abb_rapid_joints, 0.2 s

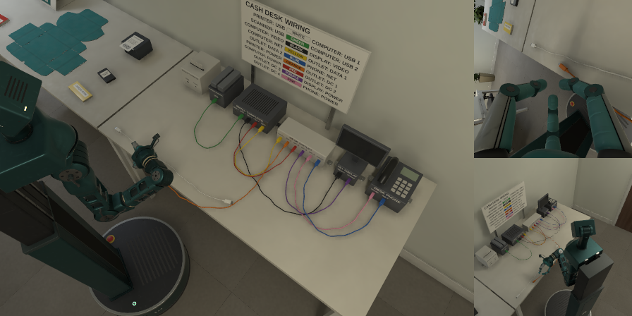R joints 11 -8 129 99 -109 122, 269 171 109, -12 73 -67, 11 -66 -74, 24, tips 0 -21 152, 18 10 152, -18 10 152. Torso joints 594. Base. Camera 274 -717 1292, 24 47 -85, 87 -49 -3
MoveAbsJ [11.2,-8.0,129.0,99.4,-108.8,122.0], vmax, fine, tool0;
g_MoveTo 24.3;
Set_thumb [0.0,-20.6,152.0];
Set_index [17.8,10.3,152.3];
Set_middle [-17.5,10.1,152.3];
Set_torso [594.5];
Set_base [0.0,0.0,0.0];

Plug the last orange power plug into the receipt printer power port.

MoveAbsJ [11.6,-8.9,124.7,97.8,-109.9,116.6], vmax, fine, tool0;
g_MoveTo 24.2;
Set_thumb [0.0,-19.9,151.9];
Set_index [18.2,9.8,152.3];
Set_middle [-17.4,9.9,152.3];
